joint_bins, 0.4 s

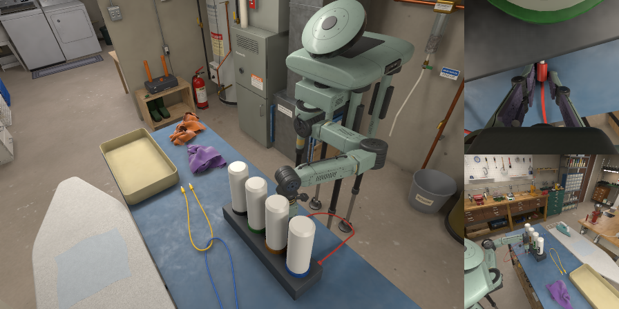R joints -84 100 83 103 -101 -95 0, 645 257 19, 0 -1 -100, -34 -94 1, 22. Torso joints 605. Base. Camera 1136 698 922, -42 -65 -64, -79 61 -9

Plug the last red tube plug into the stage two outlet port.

128 128 128 128 128 128 128 0 128 128 128 128
